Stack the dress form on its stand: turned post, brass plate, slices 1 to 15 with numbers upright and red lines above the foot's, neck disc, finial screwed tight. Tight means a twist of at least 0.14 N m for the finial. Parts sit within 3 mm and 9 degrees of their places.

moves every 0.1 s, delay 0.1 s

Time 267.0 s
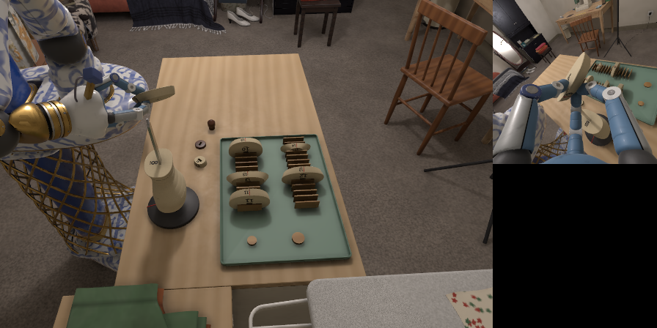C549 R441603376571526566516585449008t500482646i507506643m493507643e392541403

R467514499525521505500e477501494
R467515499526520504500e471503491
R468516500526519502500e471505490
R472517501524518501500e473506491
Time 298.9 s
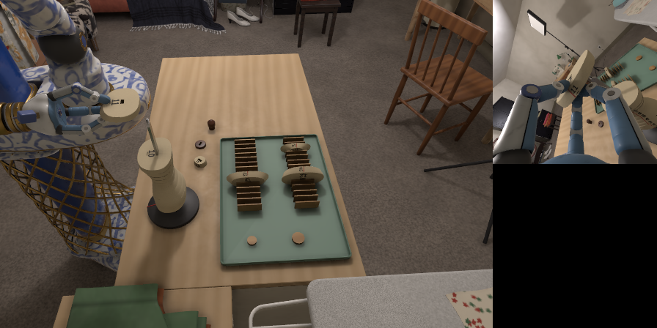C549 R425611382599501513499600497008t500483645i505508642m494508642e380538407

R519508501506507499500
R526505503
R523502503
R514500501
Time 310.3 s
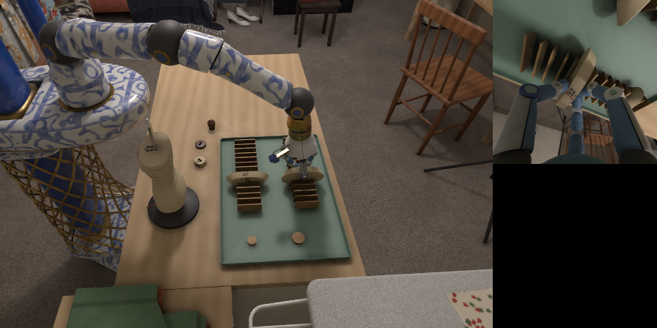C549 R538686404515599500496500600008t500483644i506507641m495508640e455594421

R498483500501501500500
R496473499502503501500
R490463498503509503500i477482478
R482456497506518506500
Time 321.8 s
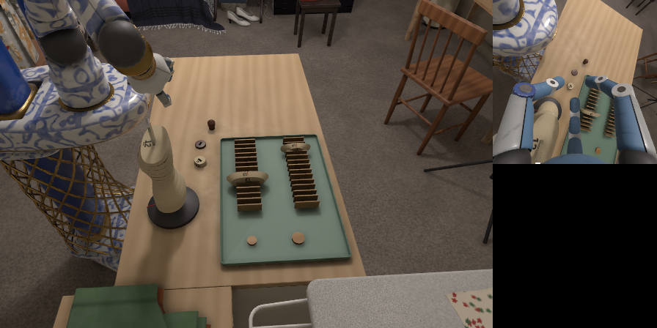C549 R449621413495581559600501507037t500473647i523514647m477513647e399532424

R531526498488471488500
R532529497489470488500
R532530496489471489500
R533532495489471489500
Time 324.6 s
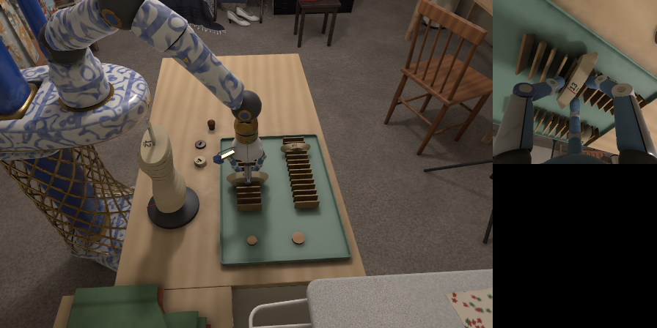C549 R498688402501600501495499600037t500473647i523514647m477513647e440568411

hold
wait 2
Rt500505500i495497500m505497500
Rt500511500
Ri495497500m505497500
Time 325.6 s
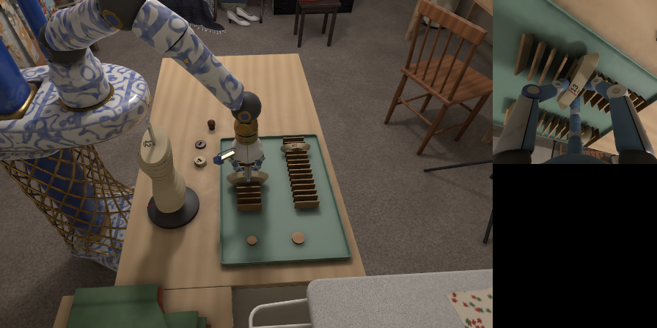C549 R498688402501600501495499600021t500482647i516510646m484510646e440568411

Rt500527484i471482478m529482478
R500497500t500527484i478483483m522483482
R500493501t500525485i480484483m520484483
R499484501500502501500i481484484m519484484
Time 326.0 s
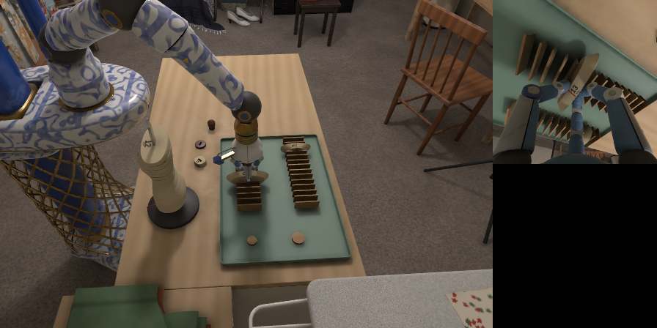C549 R498687402501600501495499600008t500484645i506508642m494508642e440567411

R497472500501505501500t500524486i482485485m518485485
R494462499502510503500t500523487i483485486m517485486
R489457498504518506500i483486486
R485455496506526508500t500522488i484486487m516486487
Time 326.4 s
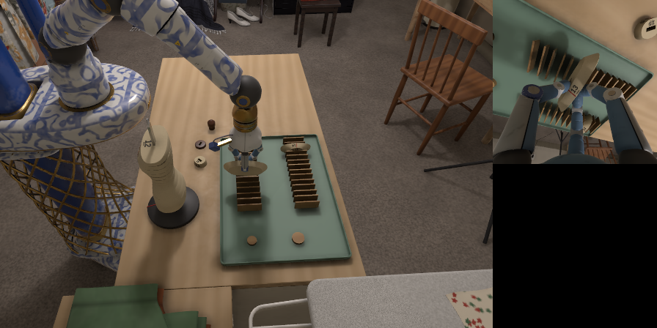C549 R495672402497600503511497599008t500484645i506508642m494509642e434559413

R483454495508530509500t500521488i485486487m515486487
R481455495508532509500t500521489i485486488m515486488
R481457495508532510500
R481457495509532510500
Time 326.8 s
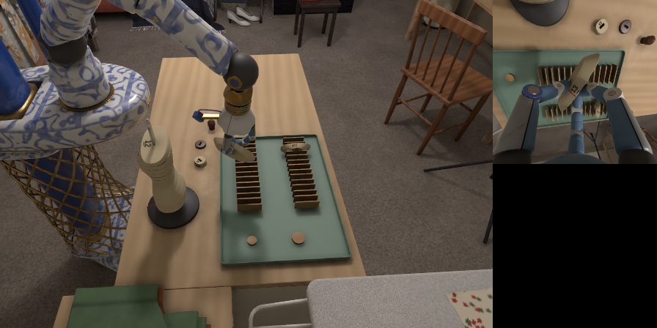C549 R487652401489598517556492583008t500484646i506508642m494508642e427551414

R481458494509532510500t500520489i486487489m514486489
R480460494509532511500i487487489m513487489
R480462494510532511500t500519490i488487490m513487490
R480464494511532510500i488488490m512488490
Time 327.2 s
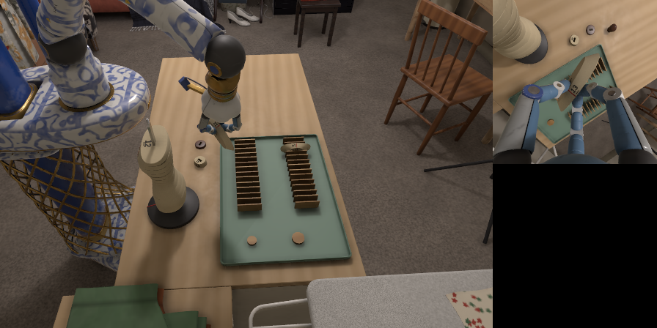C549 R479635399488593535588494546008t500484646i506508642m494509642e420546414

R480465494511532510500i489488491
R479468494511531510500t500518491m512488491
R480470494512531510500
R479472494513531510500i489489491m511489491
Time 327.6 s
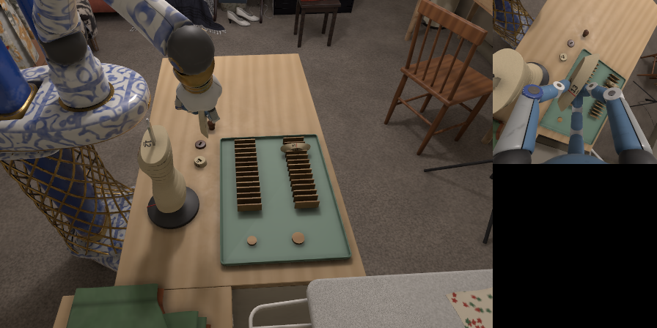C549 R470620397497585553600503500009t500483646i506508642m494508642e412542413

R479475494513531510500i490489492
R479477493514530510500
R479480493515530510500t500517491m510489492
R479483493515530509500
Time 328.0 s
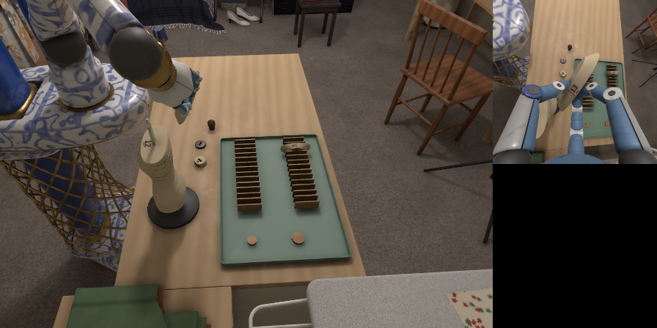C549 R462610395514573567588522457009t500483646i506508642m494508642e404538413

R479485494516529508500i491490492
R479487494517528508500
R479490494518528508500
R479493494518528507500i490489492
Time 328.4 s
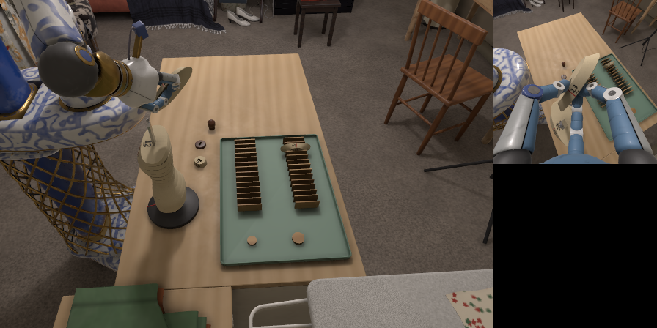C549 R453604393537559572558545433009t500483646i506509642m494508642e396535415

R478496494518528506500
R478498494519527505500
R479501494521526504500
R479503493522526503500
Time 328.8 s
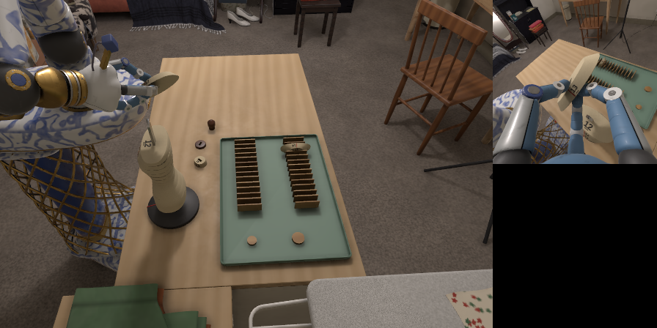C549 R444602389565540564521572434009t500483646i506508642m494508642e390533416

R478505493522526503500
R478507494522525502500e485499498
R479510494522525500500
R479512494522524498500
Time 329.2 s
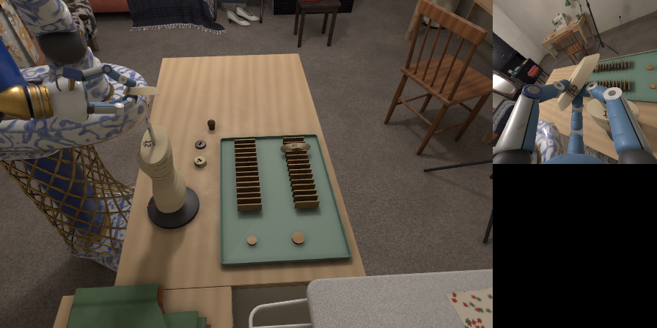C549 R436605387585524548500589455009t500483646i506508642m494508642e384533415

R478513494523523496500
R480513494523523495500
R483514495521522495500
R493513497517518495500
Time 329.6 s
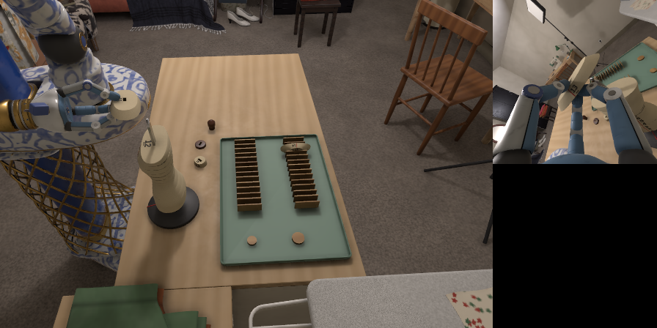C549 R428610383598506520497599488009t500483646i506508642m494508642e379536409

R509510498512512497500
R521507500507506499500
R527505502
R523503503
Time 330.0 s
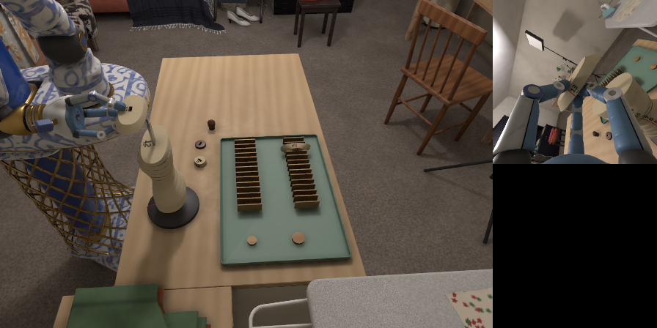C549 R436614383600501509499600501009t500483646i506508642m494508642e382538407

R514501502500500500500
R507500501
hold
hold
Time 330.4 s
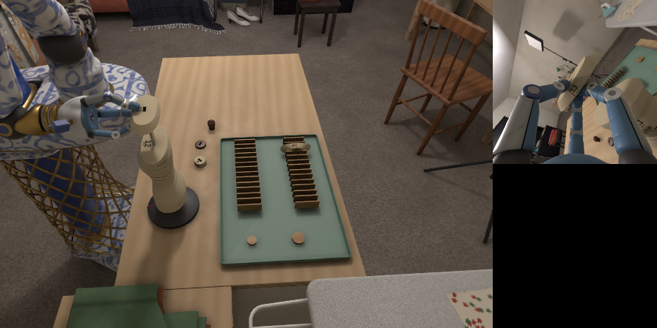C549 R439614383600501509499600501009t500483646i506508642m494508642e383538407

hold
R500501500500500498500
R500503500500500497500
R500506499500500497500
R500507499500500496500
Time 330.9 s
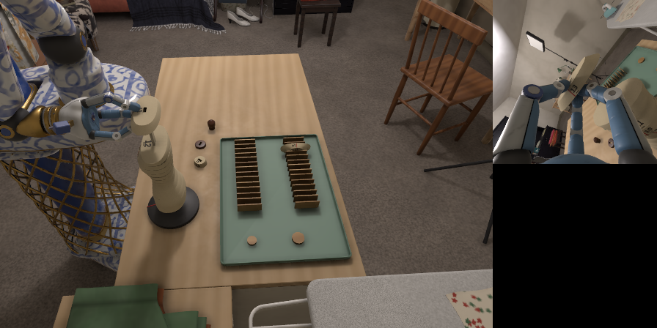C549 R439615383600498509502600501009t500483646i506508642m494508642e384540403

R500508499
R500508500
R500506501
R500504500
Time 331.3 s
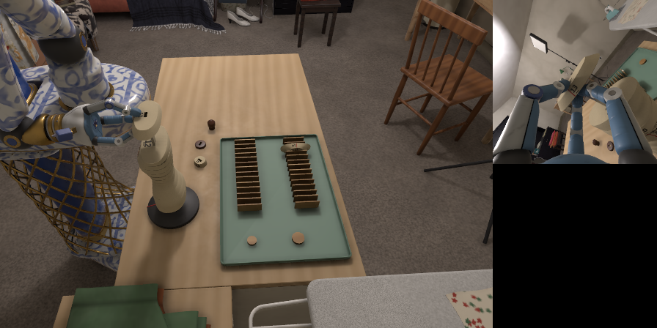C549 R439618383599495509505600501009t500483646i506508642m494508642e384543399

R500502500
hold
hold
hold
R500502500
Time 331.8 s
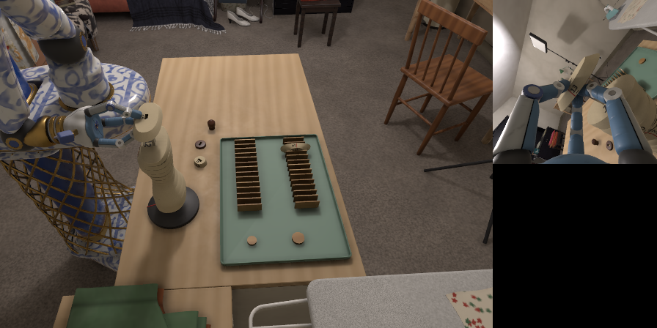C549 R439619383599495509505600501009t500483646i506508642m494508642e384544398

R500505500
R500511500
R500517500500500499500
R500520499
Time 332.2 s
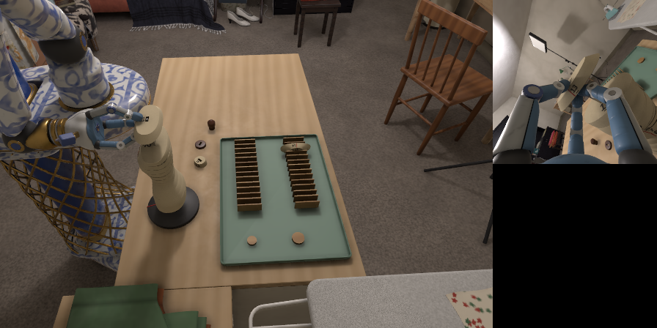C549 R439623383599495509505600501009t500483646i506508642m494508642e385548394

R500519499
R500512500
R500506500
hold
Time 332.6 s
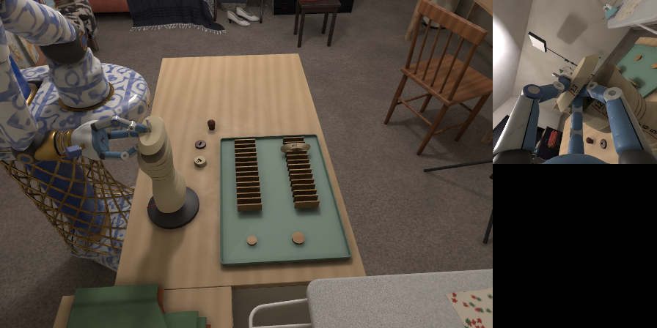C549 R439629383599494509506600501009t500483646i506508642m494508642e385553389

R500501500
hold
hold
Rt500514493i492492494m508492494
Rt500505498i497497498m503497498
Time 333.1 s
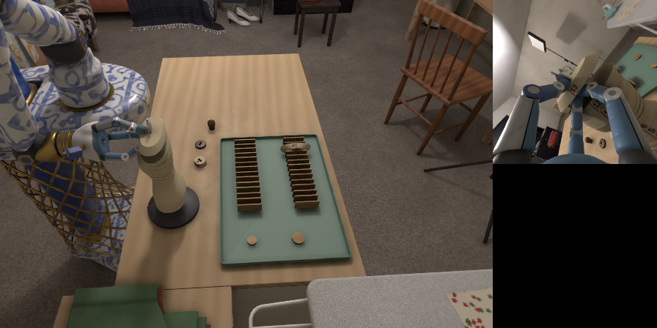C549 R439630383599494509506600501009t500483646i506508642m494508642e385553389

Rt500499500i501500500m499500500
Rt500499500i501501500m499501500
Rt500499499i502501500m498501500
Rt500499499i502501500m498501500
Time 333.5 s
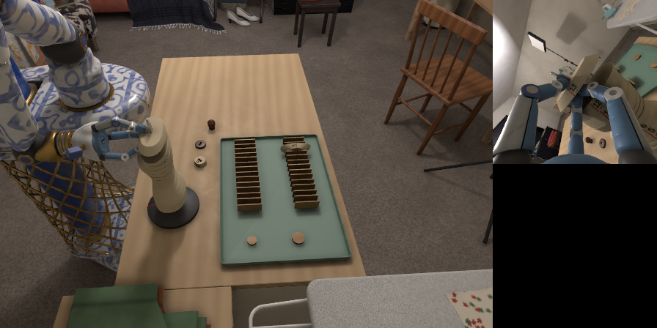C549 R439630383599494509506600501013t500480647i507509642m492509642e385553389

Rt500496499i507503501m493503501
Rt500493499i514505503m486505503
Rt500494500i518506504m483506504
Rt500497500i517506504m483506504
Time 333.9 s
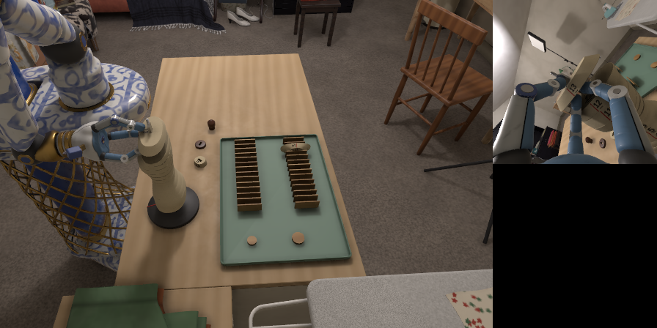C549 R439629383599494509506600501034t500473646i521512645m480512645e385553389

Rt500500501i514505504m487505504
R498500500m491504503
R496500500
R491500499i502501501
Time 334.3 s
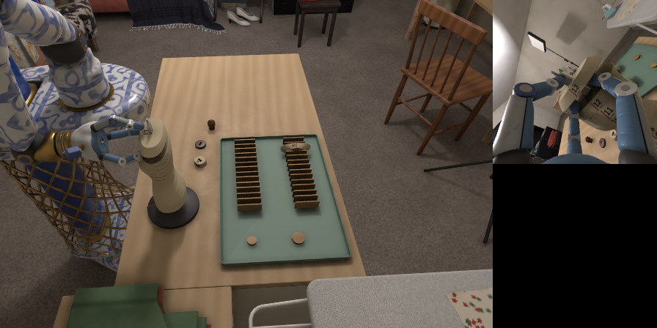C549 R437630383599494509506600501048t500473647i531516648m469516648e385553389

R485500499i499500500m501501500
R480498500499499500500i494498499m505499499
R479495503496496500500i493498499m507497499
R483490510490491501500i493498499m506497499
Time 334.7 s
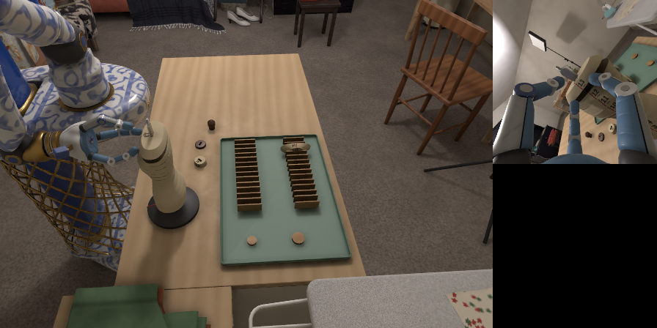C549 R430629383599495511505600498043t500473647i527515647m473515648e381552389

R489484518485486502500m504498499
R497479526480481502500
R504476529476477501500
R508477529475476500500
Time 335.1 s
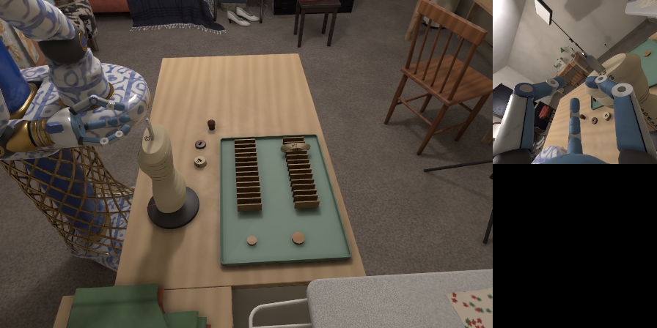C549 R428619396591506540508594467038t500473647i523514647m476513647e382542399

R509479529475475498500
R511482528476475497500
R514485526477475496500
R516488524478475495500
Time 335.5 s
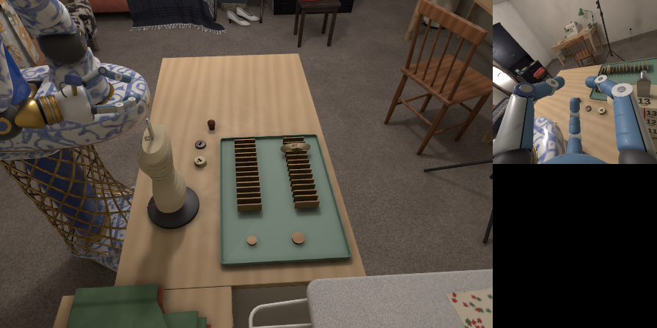C549 R432613407575520563526579445038t500473647i523514647m476513647e386534414

R518492522478475495500
R521495521479474494500
R524498520480474493500
R526502518481474492500
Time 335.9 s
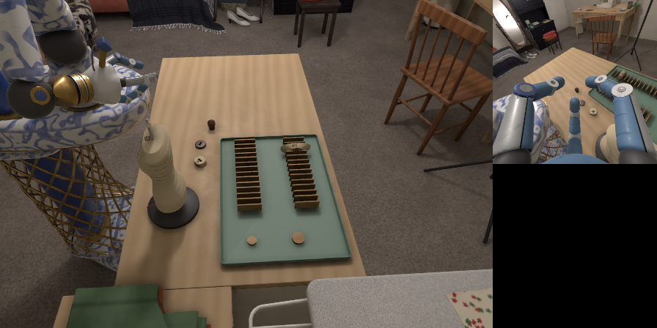C549 R440612416549538579556556439038t500473647i523514647m476513647e390531422

R528504516481474491500
R530507515482474491500
R532510514483473490500
R534513513484473490500
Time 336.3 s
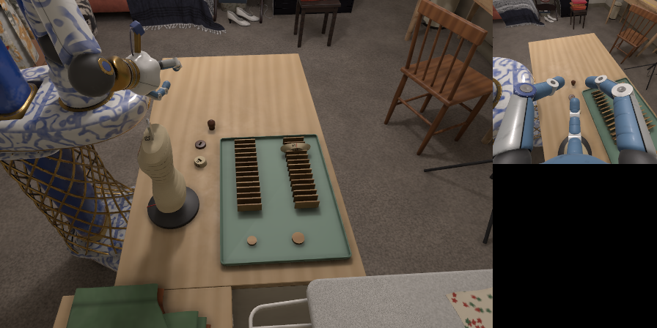C549 R452615423522555581584531456038t500473647i523514647m476513647e397532423

R535515512484473489500e521508494
R536517511485472489500
R538519510485472489500
R540521510486472488500
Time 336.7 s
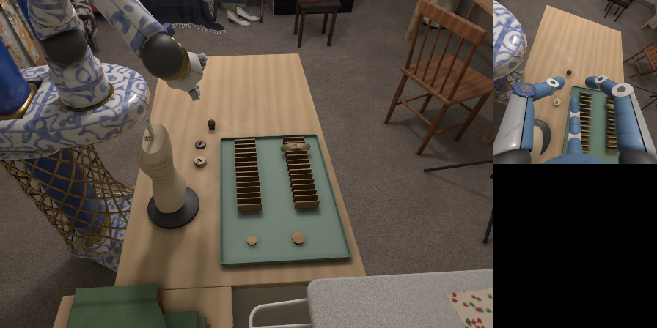C549 R467623428498571571599510492038t500473647i523514647m476513647e409537420

R540522509487472488500
R541524508487472488500
R542526507488472488500
R543528507488471488500
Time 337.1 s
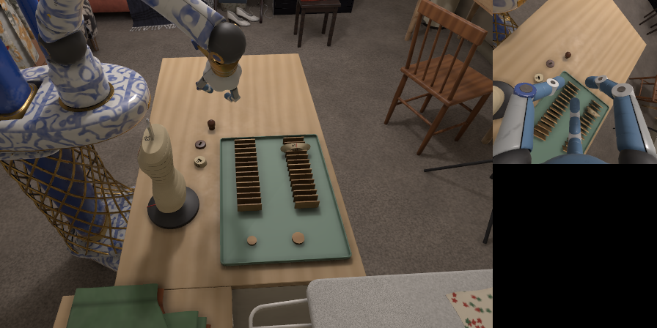C549 R485634431485584553593495535038t500473647i523514647m476513647e425546420

R544529506488471488500
R545531506489471487500
R545532505489470487500
R545533504489470488500
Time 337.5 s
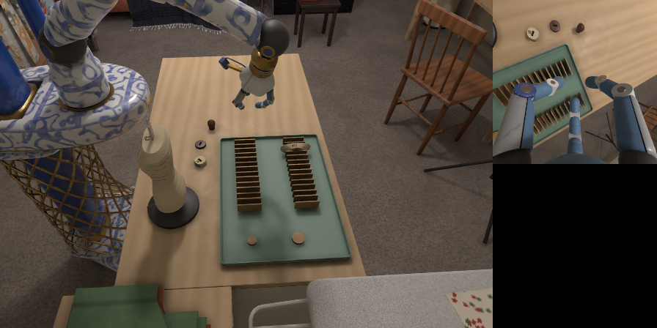C549 R505648433481593530566489574038t500473647i523514647m476513647e441560424

R545533504490471488500
R546534503490470487500
R546535502490470487500
R543535502491472488500
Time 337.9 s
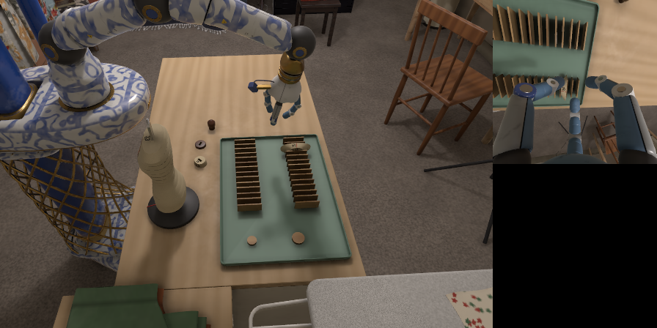C549 R527664434490599508519494598038t500473647i523514647m476513647e454578432

R538536502492475489500
R527534501494483491500
R516529499496491495500
R507519498498496497500
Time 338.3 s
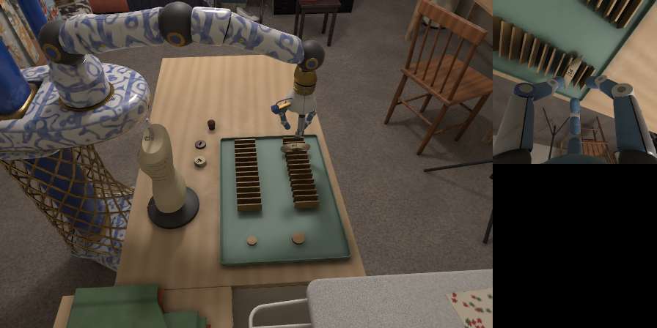C549 R538678435498600500496500600038t500473647i523514647m476513647e460594437

R502511499
R499504499
hold
R500500499
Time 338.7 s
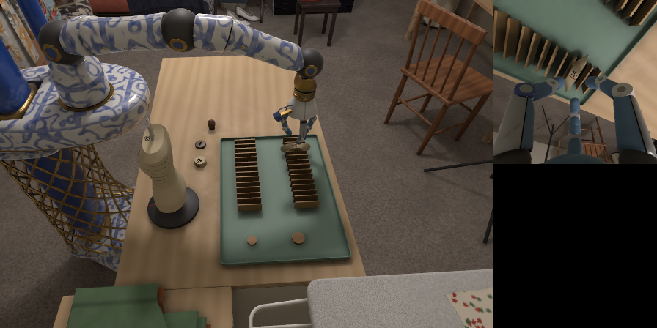C549 R538679434500600500495500600038t500473647i523514647m476513647e460594437

hold
R500501500
R500504500500500501500
R500508500
R500513500499500501500
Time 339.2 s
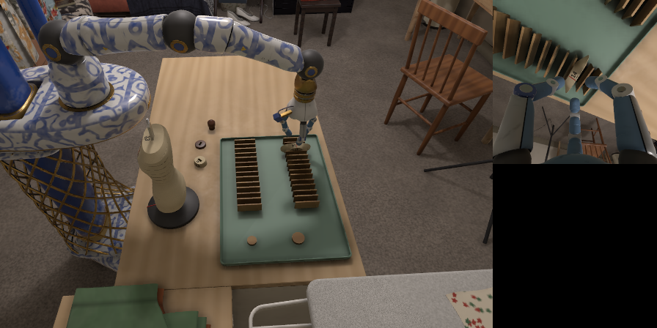C549 R538682434499600499495500600038t500473647i523514647m476513647e460597438

R501516500499501501500
R500516500
R500514500
R500510500500500500500
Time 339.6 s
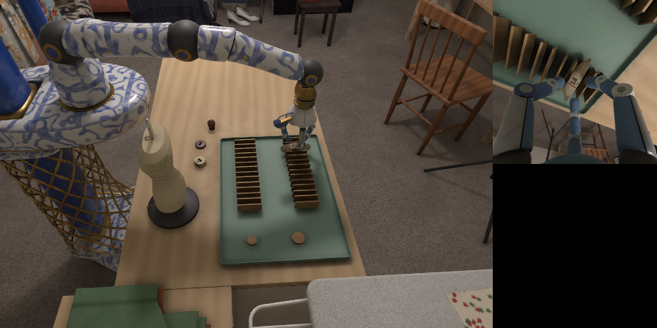C549 R538688434498600499496501600038t500473647i523514647m476513647e461603439

R500507500
hold
hold
hold
Rt500506500i495497500m505497500
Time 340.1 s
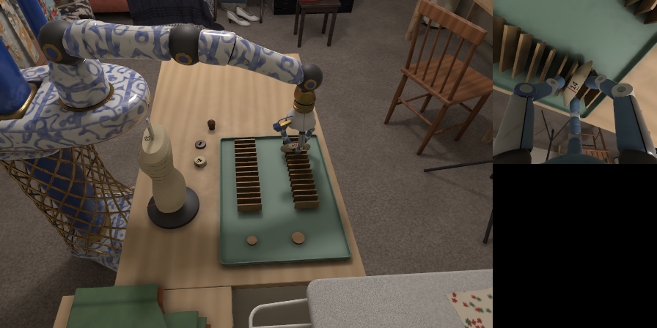C549 R538690434498600499496501600037t500473647i523514647m476513647e461605439

Rm510495500
Rt500506500i495497500m506496500
Rt500506500i495497500m505496500
Rt500501499i498499499m502497498
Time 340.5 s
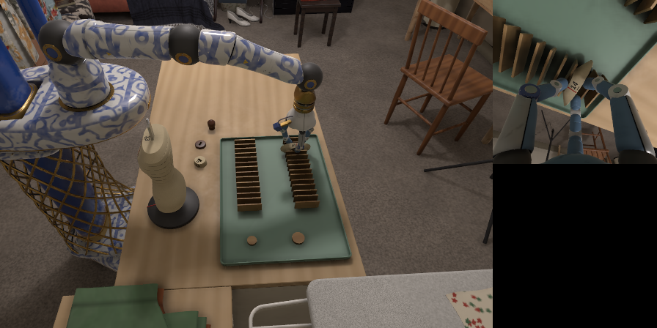C549 R538690435498600499496501600026t500479647i518511647m482512648e461605439

Rt500509496i489493494m512492494
Rt500517490i479486486m523485485
Rt500525485i471482478m531479476
Rt500530480i470481474m529480474
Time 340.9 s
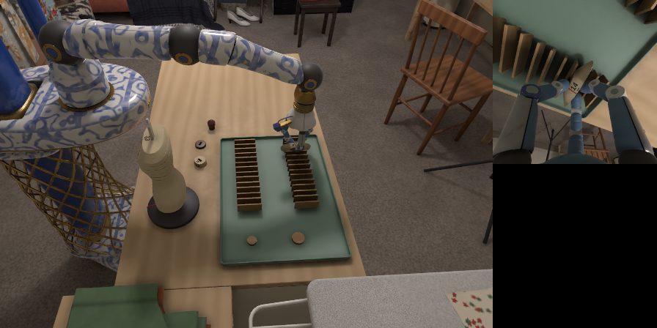C549 R538690434498600499496501600008t500483645i507508642m494508642e461605439

Ri478482481m521481481
R500497500t500529482i476482478m524481477
R500493500t500527483
R499484500501501501500
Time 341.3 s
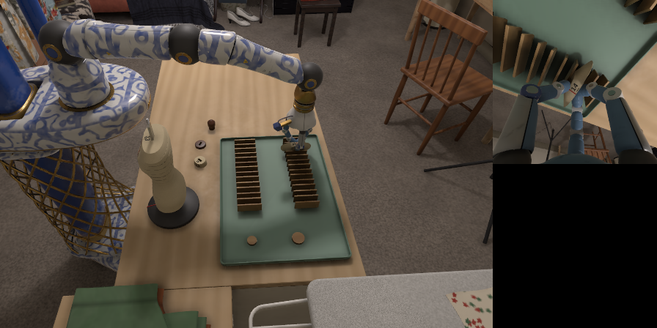C549 R538688434498600499496501600007t500484644i506508642m495508642e461604439

R497473498502504502500t500526484i477482479
R492465494504510503500
R486462489507518506500
R482461485510524508500t500526485m523482478
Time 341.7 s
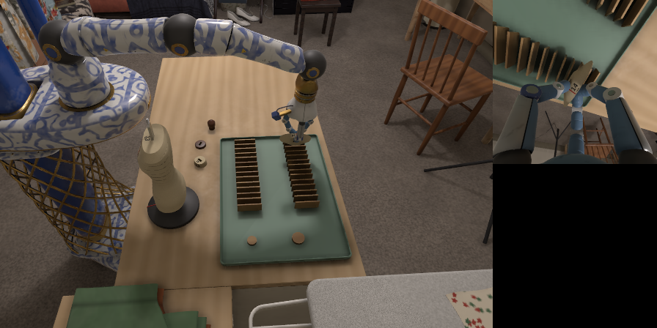C549 R534672431492599508517494598007t500484644i506508642m495508642e460595435

R479463483512528510500i478483480
R477464482512530511500
R477464482512531512500t500525485m523482479
R477465483512531512500i479484481m522483480
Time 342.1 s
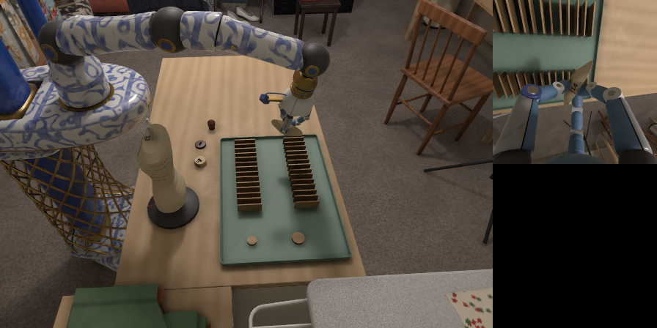C549 R525656425486595530560484579007t500484645i506508642m495508642e455588425

R477467482512530513500t500524486i480484482m521483481
R477468482512530513500
R477470483513530513500t500523487i480484483m520483482
R476470483513530513500
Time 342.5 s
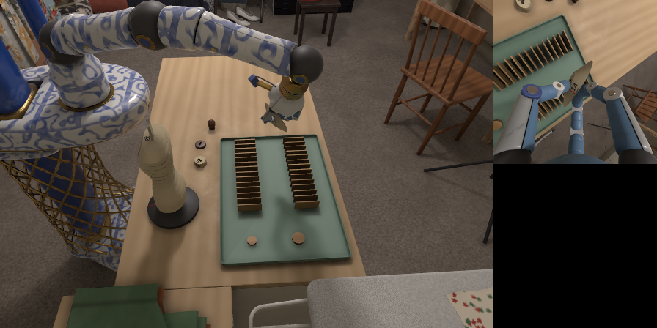C549 R516644419488586549587486546007t500484645i506508642m495508642e447579413

R478472483513530514500i481485483
R478473483513530514500
R477475484514529514500t500522487i481485484m519484483
R477476484514529514500i482485484
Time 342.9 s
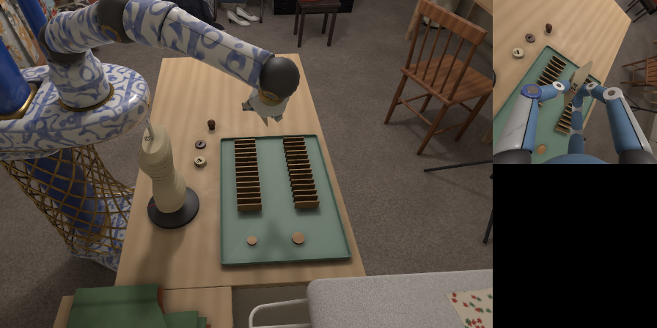C549 R505631411500572569600504497007t500484645i506508642m495508642e436570404

R478477484515529514500
R478479484515528513500
R477480484516528513500
R477481484516528513500i481485484
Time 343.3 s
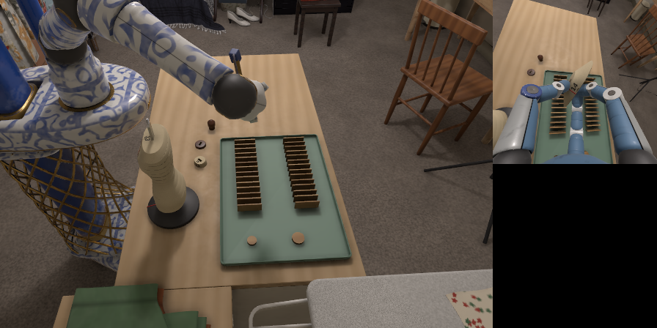C549 R498623406517559579589524462007t500484645i506508642m495508642e422560399

R478482485517527513500
R478483485518527512500
R478484485518527511500
R478486486518526510500
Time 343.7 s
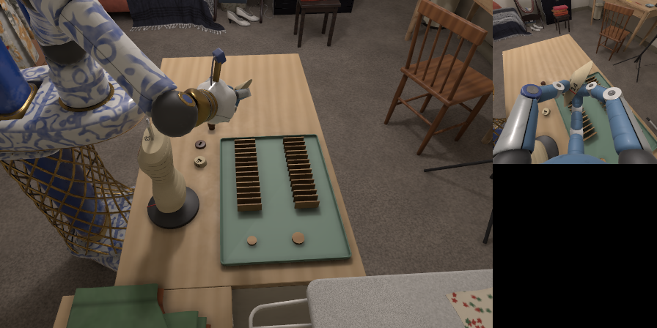C549 R489615399542543580561551440007t500484645i506508642m495508642e408551398

R478487487519526509500
R478487486521526508500
R477488486521525507500
R478489486521525506500
